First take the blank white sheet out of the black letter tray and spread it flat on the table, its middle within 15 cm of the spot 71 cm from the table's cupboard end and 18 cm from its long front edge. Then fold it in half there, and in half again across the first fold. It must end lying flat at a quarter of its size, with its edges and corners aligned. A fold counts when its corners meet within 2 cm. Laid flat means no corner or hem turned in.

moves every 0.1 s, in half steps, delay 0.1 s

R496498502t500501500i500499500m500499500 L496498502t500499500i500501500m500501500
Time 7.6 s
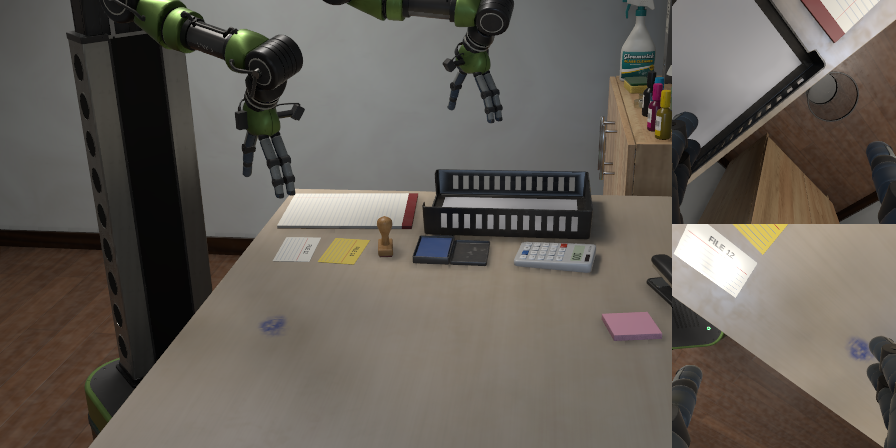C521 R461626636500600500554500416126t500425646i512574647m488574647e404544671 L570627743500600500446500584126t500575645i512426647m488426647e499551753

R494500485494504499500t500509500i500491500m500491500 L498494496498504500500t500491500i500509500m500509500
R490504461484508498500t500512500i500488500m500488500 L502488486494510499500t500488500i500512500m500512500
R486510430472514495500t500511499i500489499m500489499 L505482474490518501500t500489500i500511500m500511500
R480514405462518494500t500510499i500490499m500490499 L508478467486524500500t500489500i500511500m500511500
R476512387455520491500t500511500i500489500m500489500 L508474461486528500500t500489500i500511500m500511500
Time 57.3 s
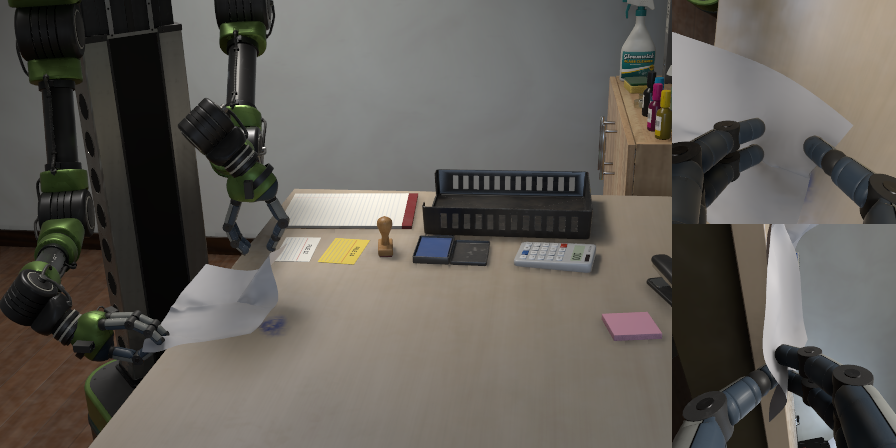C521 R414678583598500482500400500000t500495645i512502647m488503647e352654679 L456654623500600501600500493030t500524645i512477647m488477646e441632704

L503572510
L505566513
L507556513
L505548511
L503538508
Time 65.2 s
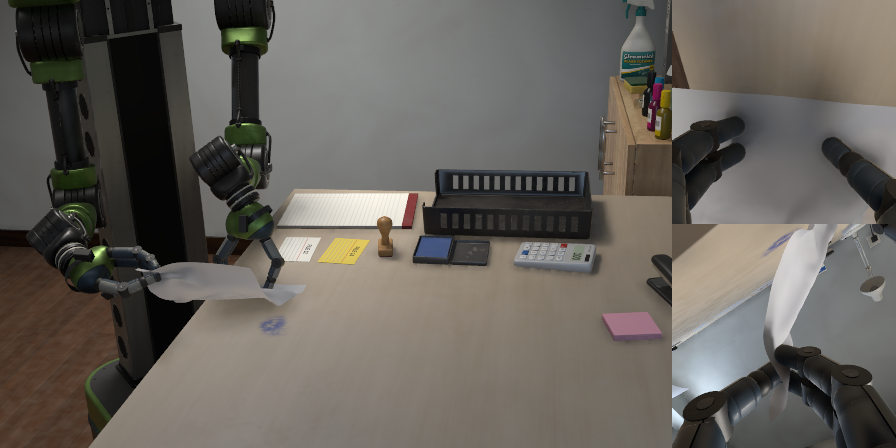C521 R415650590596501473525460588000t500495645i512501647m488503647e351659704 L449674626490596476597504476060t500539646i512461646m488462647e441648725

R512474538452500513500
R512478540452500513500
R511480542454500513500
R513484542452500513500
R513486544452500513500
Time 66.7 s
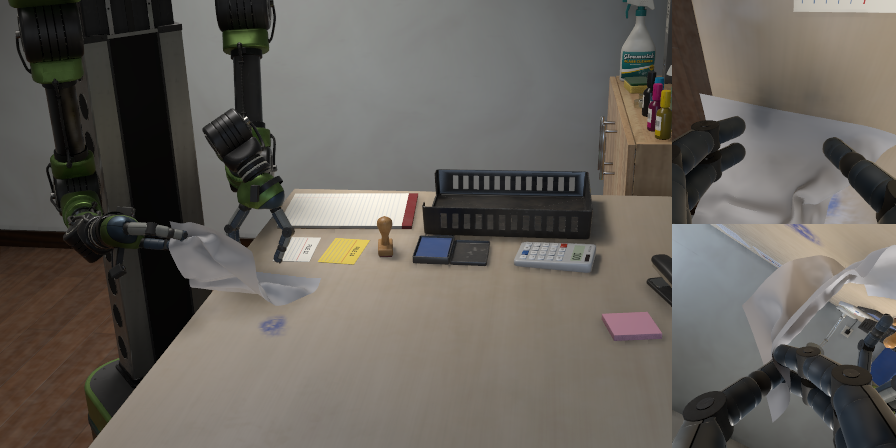C521 R423645617596501472521563575000t500495645i512501647m488503647e344657727 L454663642490596475597504475060t500540646i512462646m488462647e443652735

R510528537452502513500 L500408478506502497500
R510532537452502515500 L493430435509504495500
R510540535452500515500 L489460404511504493500
R510546533452500515500 L484482388511504491500
R509552531452498513500 L481500383515504492500
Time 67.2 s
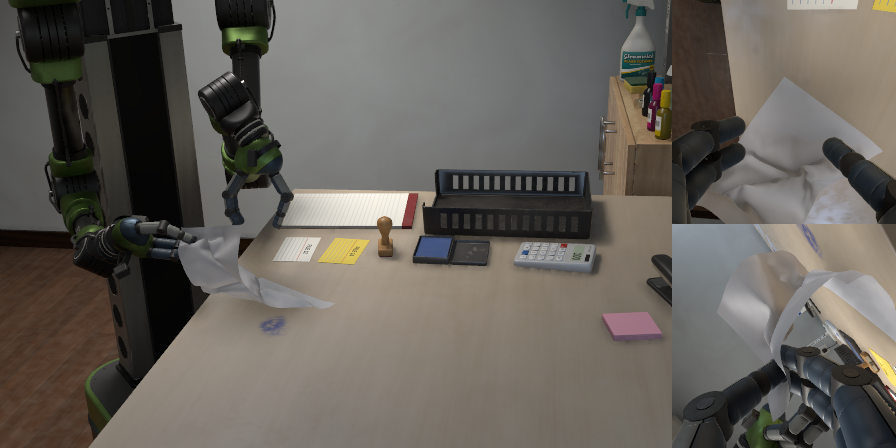C521 R425651625596501471514587548000t500495645i512501647m488503647e342657729 L455646637492597479597503474060t500539646i512462646m488462647e443645720

R509554529454498513500 L475508382517504490500
R505556525456498513500 L472514388519502492500
R506556521460500512500 L470518394519500492500
R504552515465500510500 L474516413517500494500
R503546510471498509500 L477512433515500496500
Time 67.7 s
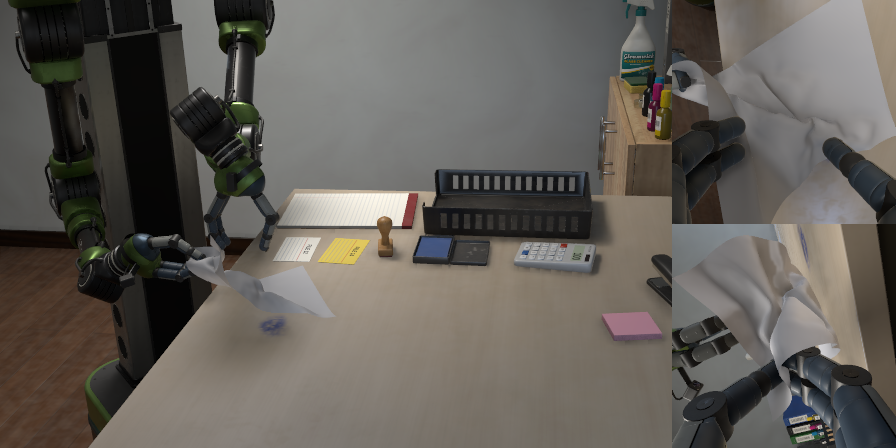C521 R427663630596500471505598517000t500495645i512501647m488503647e343657727 L450648612497600494596501472060t500539646i512462646m488462647e439628700

R501538506477498507500 L488506460
R502528504483498506500 L494502481502500498500
R502518504
L500500502
R500502502498500502500
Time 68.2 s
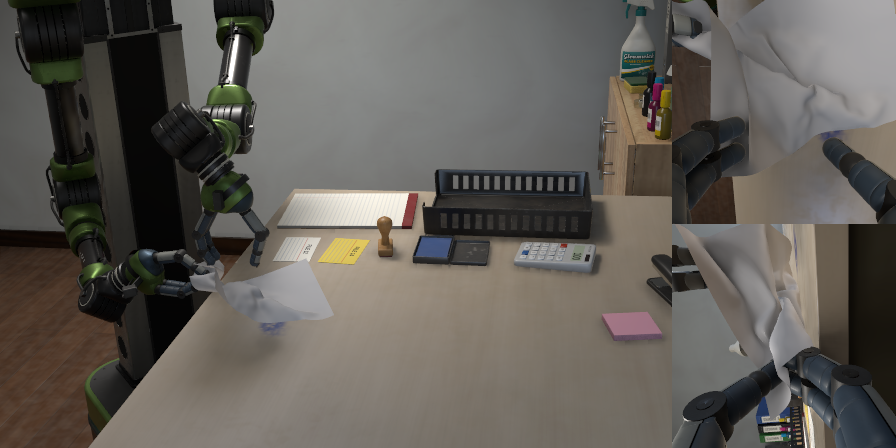C521 R427671631596500472500600501000t500495645i512501647m488503647e345658723 L447650603500600501596500472060t500539646i512462646m488462647e437616691

hold
hold
hold
R499492494506498499500 L502494504t500495500i500505500m500505500
R496486485513498495500 L502490504
R491480475521498494500 L500486502t500497500i500502500m500502500
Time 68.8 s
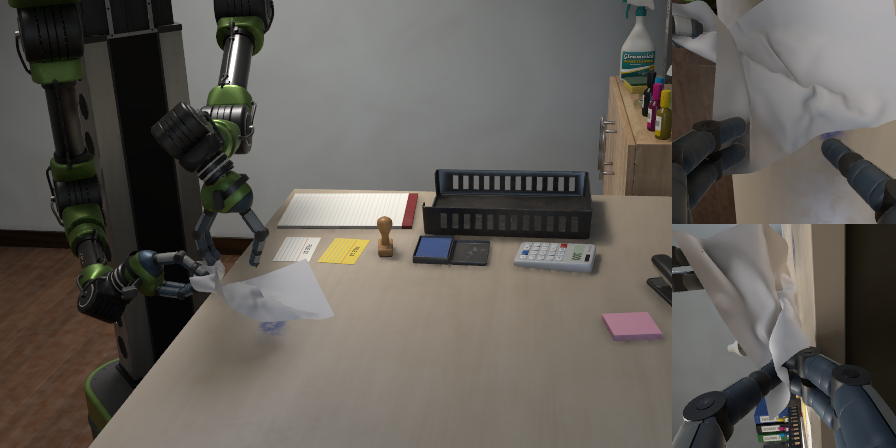C521 R427671630596500472500600502000t500495645i512501647m488503647e345658723 L447650603500600500596500472056t500537646i512464647m488464647e437617691

R487476468527496493500 L500484502t500490498i500508499m500508499
R484472462533496490500 L500482502t500496500i500503500m500503500
R483468456540496488500 L500482502t500501500i500500501m500500501
R485472456546498487500 L502482502i500498501m500497501
R487474458550498487500 L502480504i500498500m500498500
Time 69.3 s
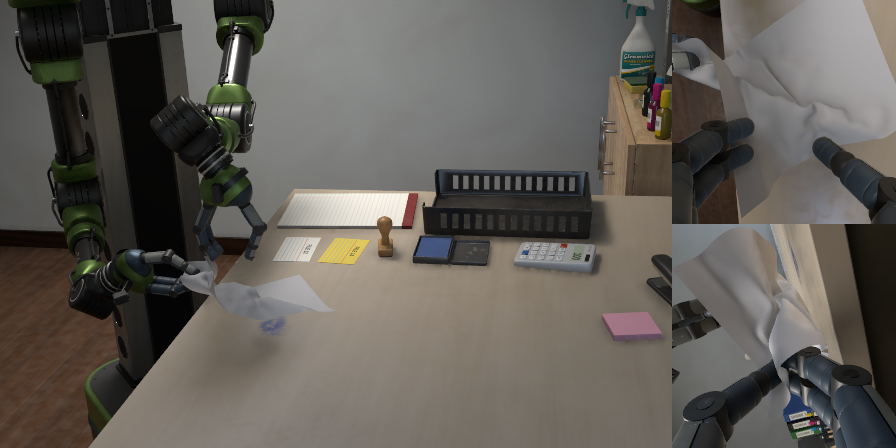C521 R424666622597500475506597525000t500495645i512501647m488503647e347658721 L447647603500600500596500472047t500532645i512468647m488468647e437616691

R486478462552500488500 L503480506
R488482464552500488500 L503480508
R488484464552500488500 L505482513500498500500
R490486465552502486500 L506484517
R488484464552502486500 L510488521
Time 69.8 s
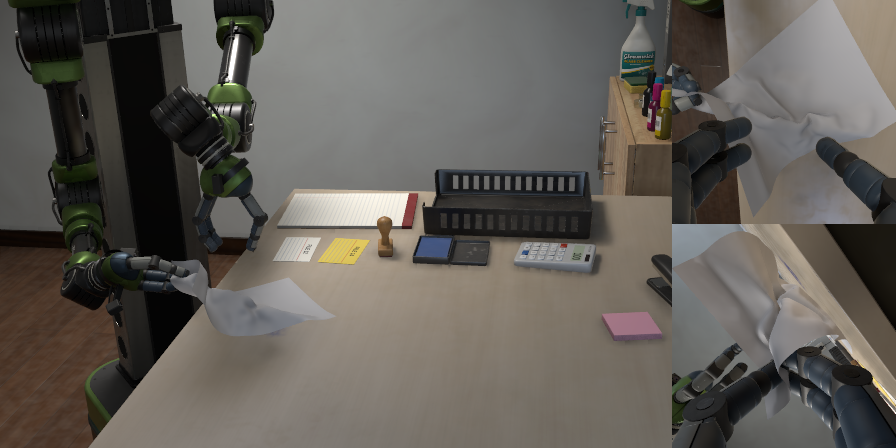C521 R421662614597501476514579560000t500495645i512502647m488503647e347659720 L448643604500600500596500473050t500534645i512467647m488467647e437615690

R490486467552502486500 L509490523500498500500
R489488469552502488500 L511494525
R489492471552500488500 L511496525500498500500
R491496473552500488500 L511498525500498500500
R491498473552500488500 L511498525
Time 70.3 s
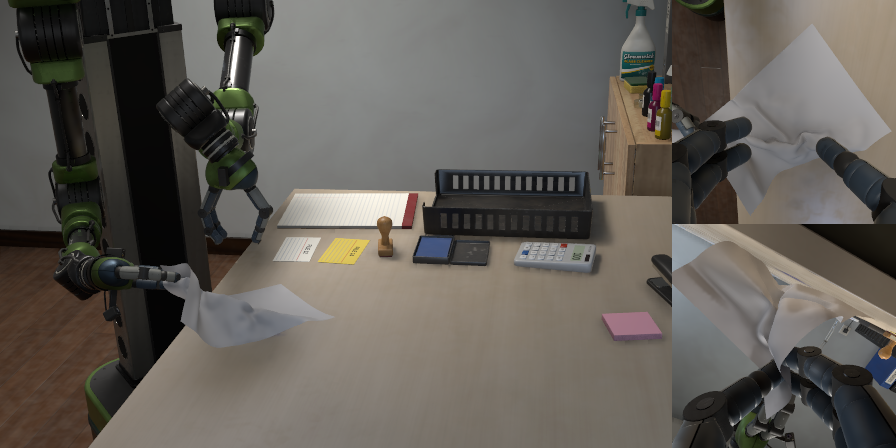C521 R419660606597500476521549585000t500495645i512502647m488502647e348659718 L450642609500600500597500474050t500534645i512467647m488467647e438619693

R491500473554502488500 L511498525500498500500
R491500475554502486500 L509498525500498500500
R493502475554502486500 L509498525
R493502475552500486500 L509500525500498500500
R493502475552500488500 L511500525500496500500
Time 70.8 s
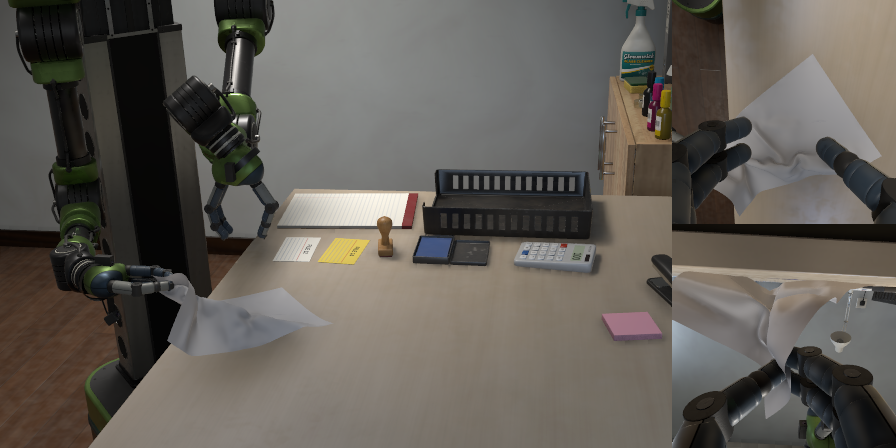C521 R417661600597500476524511597000t500495645i512502647m488502647e349659716 L452642614500600500597500475050t500534645i512467647m488467647e439623696

R491502475554500488500 L511500525
R491504473554502488500 L511500525
R491508475554502488500 L509498525502498500500
R493512475554502488500 L509500523
R493514477554500486500 L509500523500498500500
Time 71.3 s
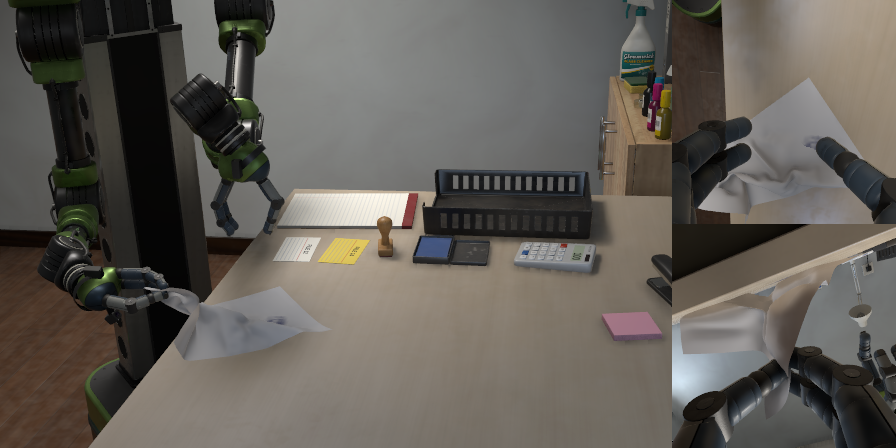C521 R415662595597500476523471593000t500495645i512502647m488502647e350659710 L454642619500600500597500477050t500534645i512467647m488467647e440626698

R493516477554500486500 L511502523500498500500
R492516479554500488500 L510502521
R492516479554500488500 L510506521500498500500
R492516479552500488500 L508508519500498500500
R492516479552500488500 L506510517
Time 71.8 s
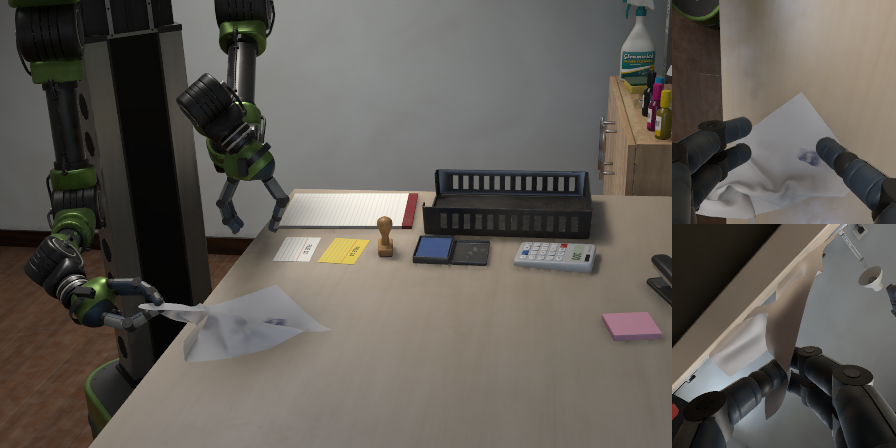C521 R414666589597500476518435574000t500496645i512502647m488502647e351659702 L456643623500600500598500479050t500534645i512467647m488467647e441629701

R494516479552500488500 L505510513
R494518479552500488500 L503512508
R494520479552500488500 L503514506
R494522481552500488500 L502514504
R496524483552500488500 L502512504
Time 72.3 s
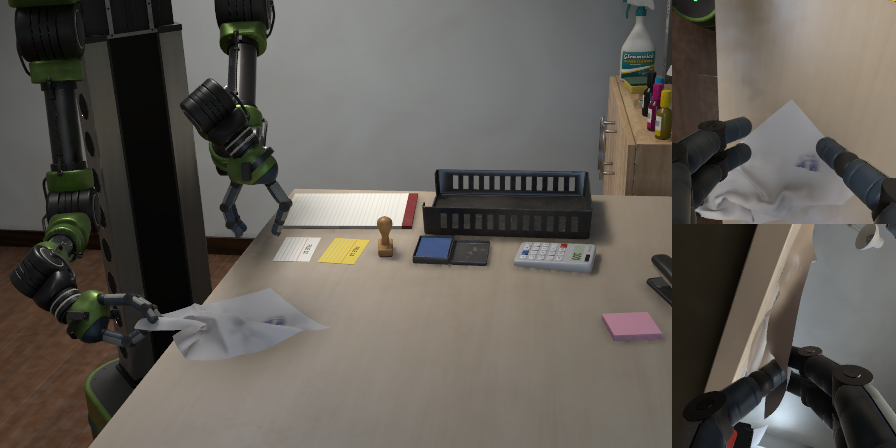C521 R412670584597500476510411544000t500496645i512502647m488502647e352657693 L457646624500600500598500479050t500534645i512467647m488467647e441632703

R496524485547498489500 L500510502
R495522487543498491500 L500510502
R495518487537498492500 L500510502
R497514490533500494500 L500508502
R499510492527500495500 L500508502
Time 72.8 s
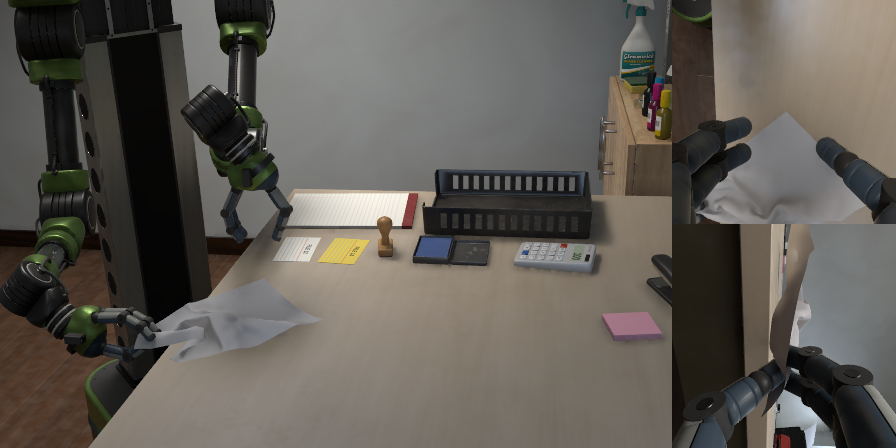C521 R411675581597500477503401512000t500496645i512502647m488502647e352655683 L457648624500600500598500479050t500534645i512467647m488467647e441633704

R499508494519500496500 L502506504
R500504498510500497500 L502504504
hold
R502498502502500500500
hold
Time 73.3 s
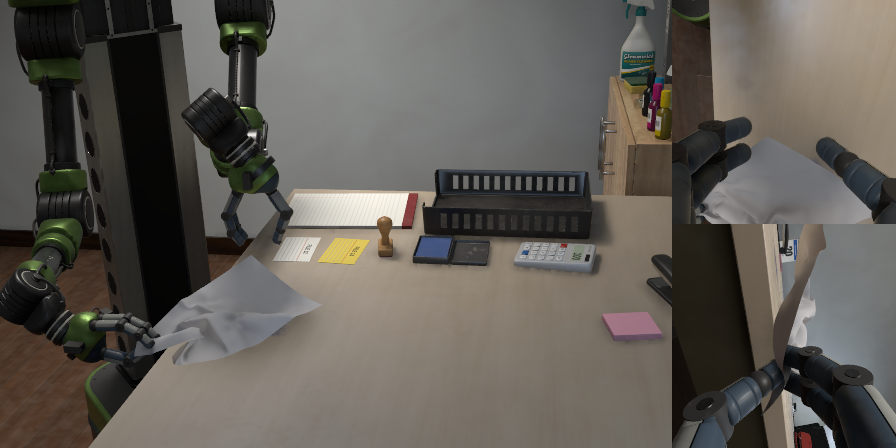C521 R411677580597500476500400501000t500496645i512502647m488502647e352654679 L457649625500600500598500479050t500534645i512467647m488467647e441633705

hold
hold
hold
L500498502
hold
